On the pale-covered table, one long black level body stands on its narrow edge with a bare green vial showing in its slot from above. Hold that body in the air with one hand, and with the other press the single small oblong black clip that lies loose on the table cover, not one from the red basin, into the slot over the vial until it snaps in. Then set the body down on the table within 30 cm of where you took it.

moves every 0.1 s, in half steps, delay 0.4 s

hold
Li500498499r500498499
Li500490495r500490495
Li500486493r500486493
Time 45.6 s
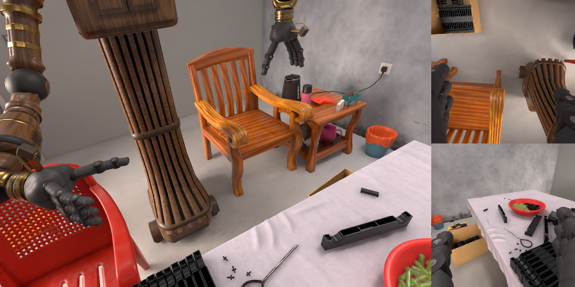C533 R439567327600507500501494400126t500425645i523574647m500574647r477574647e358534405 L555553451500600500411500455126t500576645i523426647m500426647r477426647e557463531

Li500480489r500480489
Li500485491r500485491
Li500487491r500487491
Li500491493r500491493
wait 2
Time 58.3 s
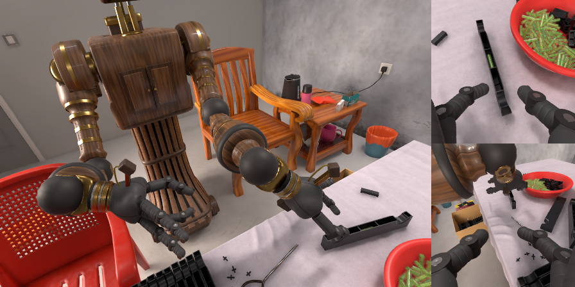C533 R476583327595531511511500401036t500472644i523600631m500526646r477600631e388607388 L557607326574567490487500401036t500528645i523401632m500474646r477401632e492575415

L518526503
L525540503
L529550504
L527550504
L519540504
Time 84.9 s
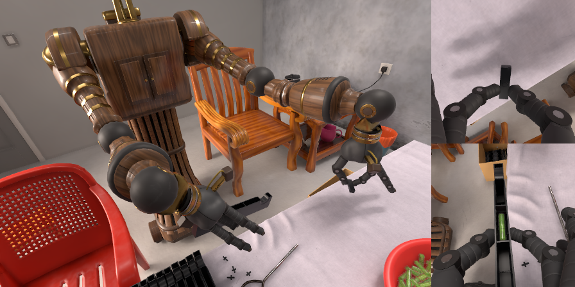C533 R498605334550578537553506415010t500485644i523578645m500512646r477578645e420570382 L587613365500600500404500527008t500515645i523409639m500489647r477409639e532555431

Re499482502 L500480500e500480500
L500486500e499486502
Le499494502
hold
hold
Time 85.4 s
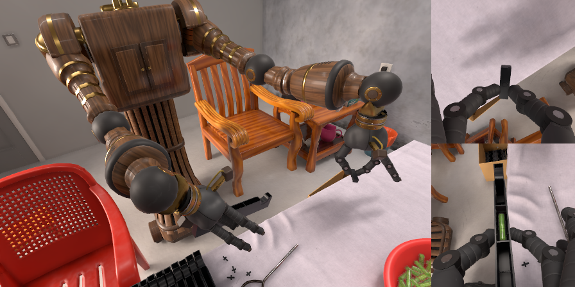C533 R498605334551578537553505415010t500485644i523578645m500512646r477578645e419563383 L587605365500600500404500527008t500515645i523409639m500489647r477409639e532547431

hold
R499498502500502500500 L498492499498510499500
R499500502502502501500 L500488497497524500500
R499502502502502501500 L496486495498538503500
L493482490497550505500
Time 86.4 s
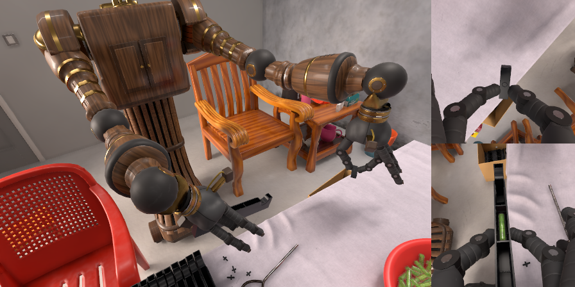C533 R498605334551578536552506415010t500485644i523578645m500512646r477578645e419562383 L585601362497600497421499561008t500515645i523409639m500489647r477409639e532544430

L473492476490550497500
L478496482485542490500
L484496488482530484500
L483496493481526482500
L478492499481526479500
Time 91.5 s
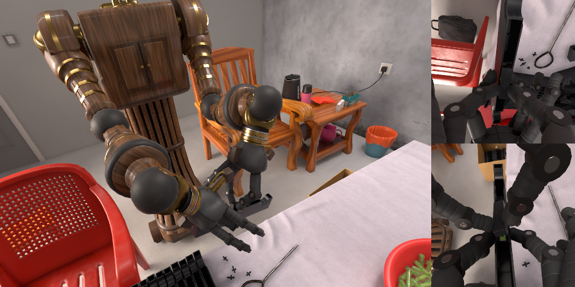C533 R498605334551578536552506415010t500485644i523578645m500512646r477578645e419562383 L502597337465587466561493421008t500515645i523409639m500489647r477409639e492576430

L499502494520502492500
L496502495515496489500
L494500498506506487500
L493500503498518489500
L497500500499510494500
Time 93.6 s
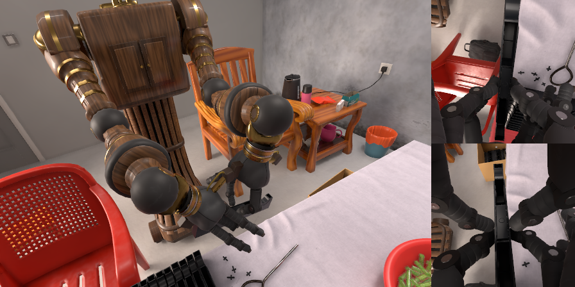C533 R499605334551578536552506415010t500485644i523578645m500512646r477578645e419562383 L502599336467594495551514415017t500520645i523409639m500485647r477409639e494560419

L504480512495498507500t500501500i500494495r500494495
L500486517491498509500
L498496520489498512500
L496502519491498513500
L495502514493498510500
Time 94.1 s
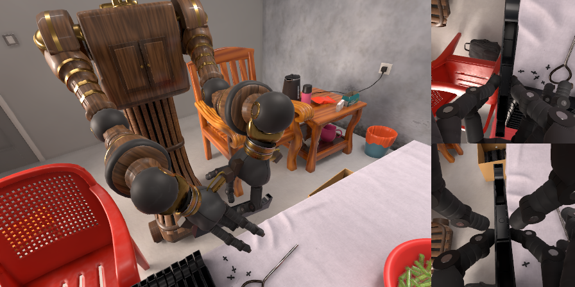C533 R498605334551578536552506415010t500485644i523578645m500512646r477578645e419562383 L503597337465594494551513415020t500519645i523401632m500482647r477401632e495561420

L496502509
L498500503499500502500
L499500502499500502500
hold
hold
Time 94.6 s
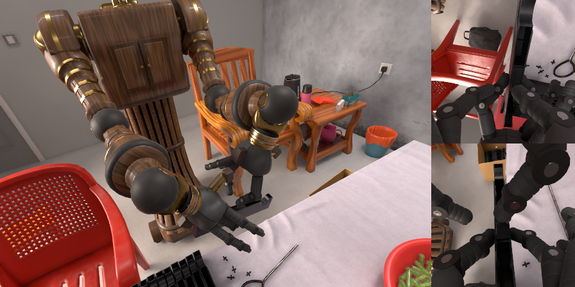C533 R499605334551578536552506415010t500485644i523578645m500512646r477578645e419562383 L502596341457589486552511415021t500520645i523397629m500482647r477397629e496569425

L498504499501500498500
L494510498502500497500
L493514500502500497500
L493516500502502497500
L493516500502502497500
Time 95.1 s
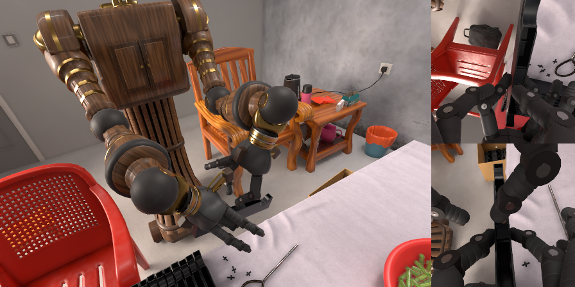C533 R499605334551578536552506415010t500485644i523578645m500512646r477578645e419562383 L502597341457589486552511415021t500520645i523397629m500482647r477397629e496569426

L493518500502500497500
L490520500502500497500t500501501
L490522500505502496500t500502502
L490522500504502498500
L489522502503500500500t500504503
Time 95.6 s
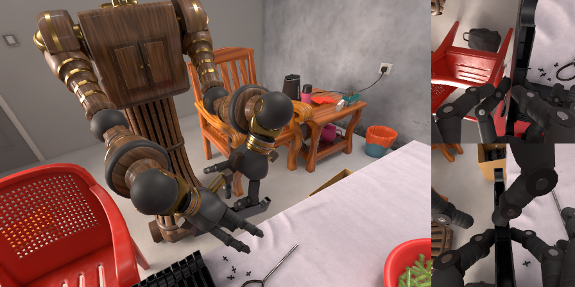C533 R498606334550578536551507415010t500484644i523578645m500512646r477578645e419563383 L501600341460591487552511415019t500519644i523397629m500482647r477397629e494570425

L488524504t500506503
L490522503504502501500
L490520503t500508504
hold
Lt500509504
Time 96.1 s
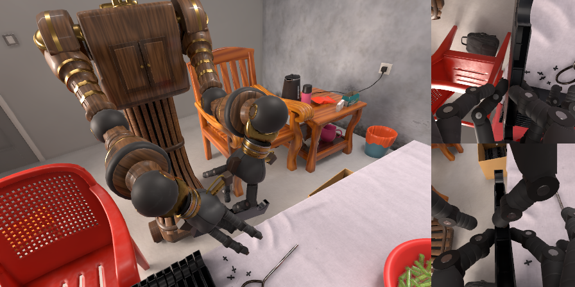C533 R497608334549579537551507415010t500484644i523578645m500512646r477578645e419563383 L500602340463592488552510415016t500516643i523397629m500482647r477397629e492570425

Lt500510504
L492516504t500515504m500496500
L500496507499500509500t500520504m500493500
L512476511496498517500t500522504
L527464514498486520500t500520503
L537462514501472520500t500515501
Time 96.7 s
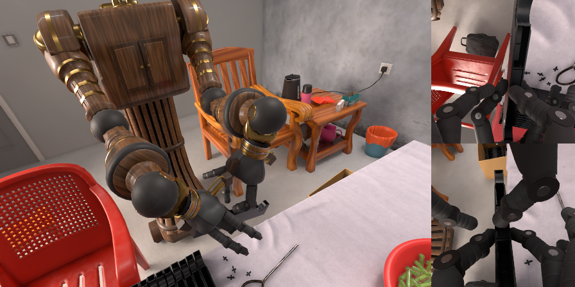C533 R497608334549579536551507414010t500485644i523578645m500513646r477578645e419563383 L500602340463592488552510415018t500517644i523397629m500481647r477397629e492570425

L537474514507460517500t500503499
L532488513513454516500t500492498
L530496514517452517500t500490498
L530498514520452517500t500492499
R505502503502502494500 L530496514520452517500t500495499
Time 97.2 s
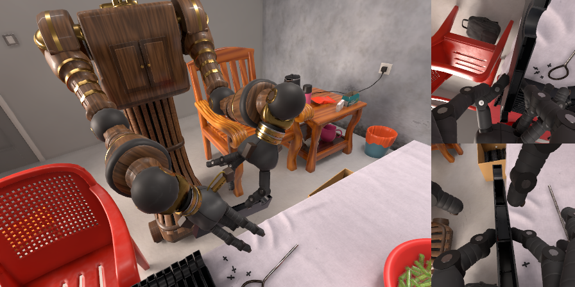C533 R499605334551578536552506415010t500485644i523578645m500513646r477578645e419562383 L507594343453585479566518427045t500538647i523397629m500475647r477397629e501572429

R511504508503504485500 L526496511520452517500
R516508512505504476500 L525498510522454518500
R520510514504506471500 L525496510522454521500
R520510514504506473500 L525496510522454521500
R516508512503504478500 L523498509522456521500
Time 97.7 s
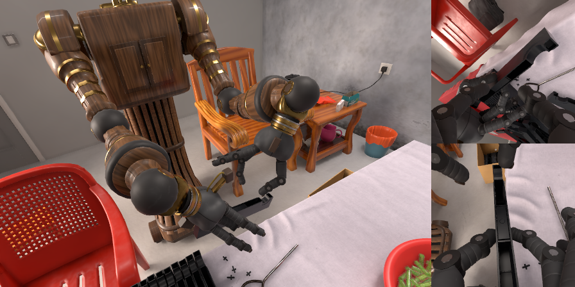C533 R500606335555575536551505414010t500485644i523578645m500513646r477578645e418564384 L515593346451582472586541469035t500528645i523397629m500475647r477397629e507575435

R513504506503504482500 L521498508524458522500
R508504506502504487500 L519498508525458523500
L518498506524458525500
R502500501500500497500 L517500504524458525500
L515498506527458524500
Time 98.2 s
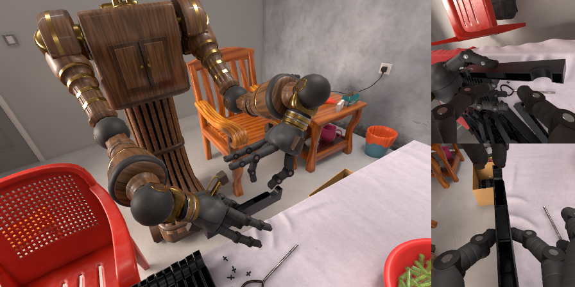C533 R505608338573558536546496412010t500485644i523578645m500513646r477578645e415571388 L522592349447579467577560522035t500527645i523397629m500475647r477397629e513575439

L514498505526460526500
L512500504526462526500
L512502504528462527500
L510500503529462528500
L510502503529462528500
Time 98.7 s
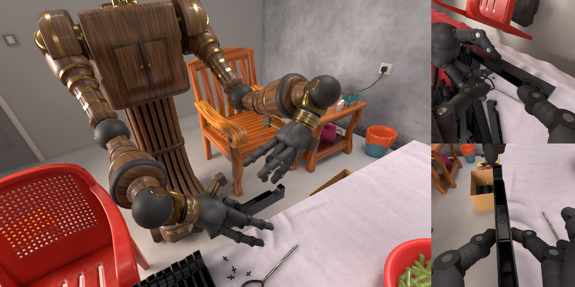C533 R506609338574557535546495411010t500485644i523578645m500513646r477578645e414572388 L526592350443574465548565559035t500527645i523397629m500475647r477397629e517574441

L508502503529464528500
R499498502 L505504503529466528500
L504504501529466528500
L504504501531466529500
L503504502532466530500
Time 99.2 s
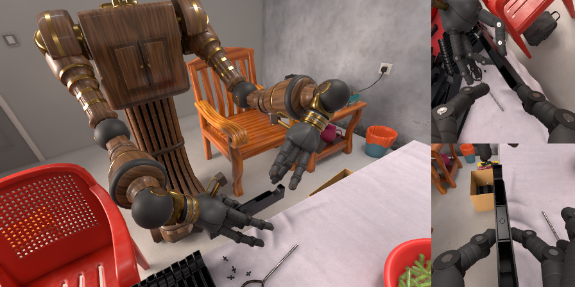C533 R506609338574557535546495411010t500485644i523578645m500513646r477578645e414572388 L529593351437568463505551586035t500527645i523397629m500475647r477397629e521573443

L500506503531468529500
L499506502529474525500
L497504500524480522500
L498502499516484516500
L499502502512488511500
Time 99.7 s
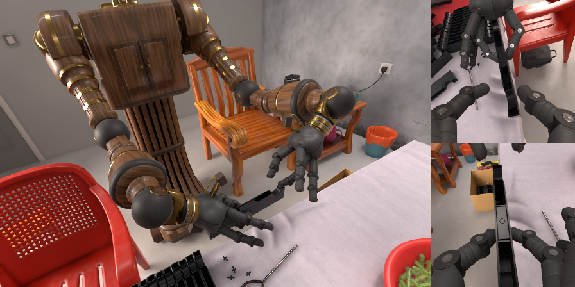C533 R506609338574557535546495411010t500485644i523578645m500513646r477578645e414573389 L530594351431561461466520592035t500527645i523397629m500475647r477397629e523573444

L499500502
hold
L498500499500500500500
hold
hold
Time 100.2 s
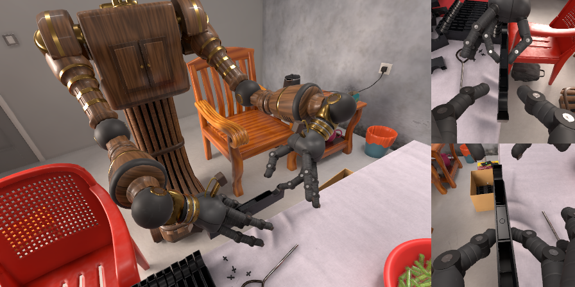C533 R506609338574557535546495411010t500485644i523578645m500513646r477578645e414573389 L529595351428557461452500588035t500527645i523397629m500475647r477397629e523573444

L494508498502500501500
L485518494505498503500
L478530489508498506500
L476540488508498506500
L478538489505498503500
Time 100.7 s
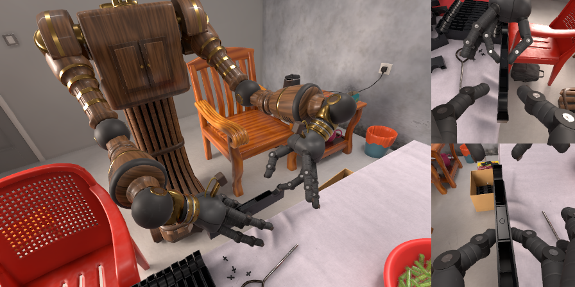C533 R506609338574557535546495411010t500485644i523578645m500513646r477578645e414573389 L529596350428557461452499588035t500527645i523397629m500475647r477397629e523573444

L482534494503498502500
L490526497
L493518500
L496508499
hold
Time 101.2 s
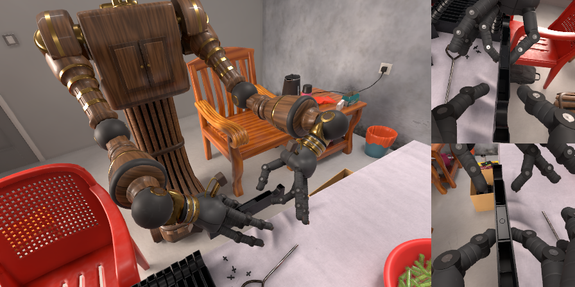C533 R506609338574557535546495411010t500485644i523578645m500513646r477578645e414573389 L523606348426556463450492586035t500527645i523397629m500475647r477397629e519573441

hold
Lt500496500m500505500
Lt500495500
Lm500505500
Lt500495500m500505500
Lt500495500m500505500
Rt500524488m500462476 Lt500495500m500505500
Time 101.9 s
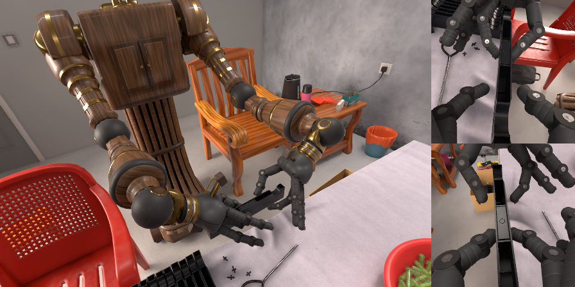C533 R506609338574557535546495411010t500485644i523578645m500513646r477578645e414573389 L522608348426556463450492586031t500526645i523397629m500477647r477397629e518574441

Lt500495500m500505500
Lt500495500m500506500
Lt500495500m500501500
Lt500496499m500508497
Lt500487494i500503502m500524488r500503502
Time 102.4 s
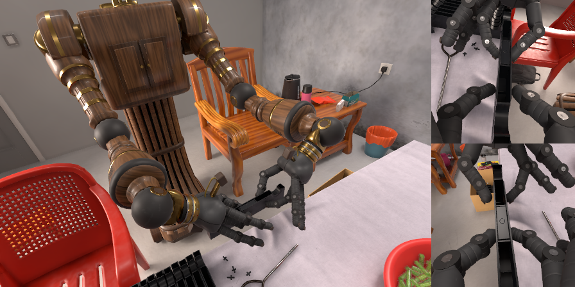C533 R506609338574557535546495411010t500485644i523578645m500513646r477578645e414573389 L522608347426556463450492586017t500519645i523397629m500484647r477397629e518574441

Lt500478488i500506505m500536478r500506505
Lt500475486i500506505m500539475r500506505
Li500506505r500506505
Li500506505r500506505
Li500507505r500507505
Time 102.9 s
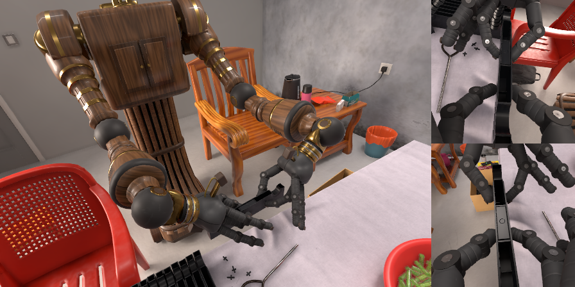C533 R506609338574557535546495411010t500485644i523578645m500513646r477578645e414573389 L522608347426556463450492586011t500515645i523400631m500486646r477400631e518574441

Li500506504r500507504
Rt500518492m500470484
Rt500506498m500489496 Li500504503r500505503
Rt500499500m500501500 Li500504503r500507504
Rt500498500m500502500
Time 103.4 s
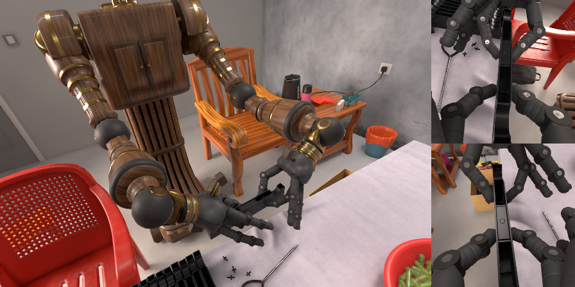C533 R506609338574557535546495411010t500485644i523578645m500513646r477578645e414573389 L522608347426556463450492586010t500514644i523409638m500486646r477409639e518574441

Rt500497500m500503500 Li500499499
Rt500496499m500503499
Rt500491500i500512494m500508500r500512494 Lr500502501
Rt500491500i500514492r500514492
Rt500495501i500514492r500514492
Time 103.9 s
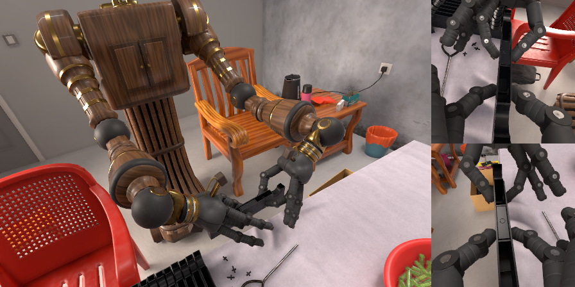C533 R506609338574557535546495411016t500482644i523578645m500516647r477578645e414573389 L522608347426556463450492586010t500514644i523414642m500486646r477418644e518574441

Ri500510493r500510493
R500496500i500510492r500510492
R494480498
R485462497i500506495r500506495
R467448498
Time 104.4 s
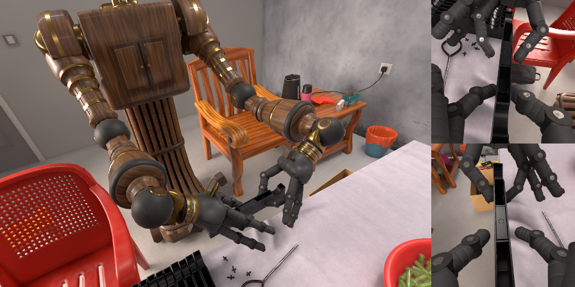C533 R506609338574557535546495411032t500474645i523595636m500523647r477595636e414573389 L522608348426556463450492586010t500514644i523416643m500486646r477420645e518574441

R446440496 L500498500
R430446495 L508496499500494500500
R423460497 L520494497500486497500
R428474501 L532492496498478496500
R440484502 L543492494496470495500
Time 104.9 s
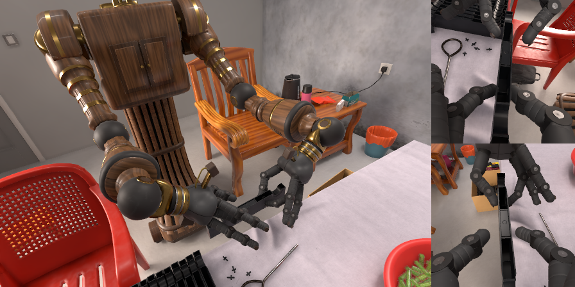C533 R497596337574557535546495411032t500474645i523603629m500524647r477603629e411576389 L522608347426556462450492586010t500514644i523416643m500486646r477420645e518574441

R454490499 L552492493496468495500
R468494500 L557492489495468497500
R483498500 L566496486493468495500
L575502484495470494500
R500500500 L582510485496474495500
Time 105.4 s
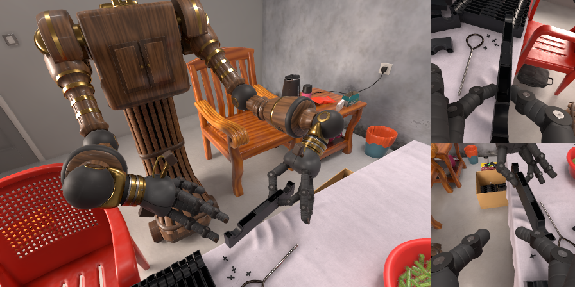C533 R480591337574557535546495411032t500474645i523602629m500524647r477602629e400582389 L534606345440558444430496571010t500514644i523416643m500486646r477420645e520578448

L583516483498478496500
L572522485498484496500
L554526489498490499500
L532528493
L517524497
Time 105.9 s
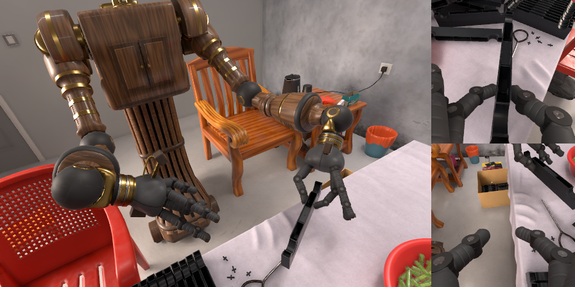C533 R479591337574557535546495411032t500474645i523602629m500524647r477602629e398583389 L554608341457558431415501553010t500514644i523416643m500486646r477420645e526574449

L506514499
hold
L500500500
hold
hold
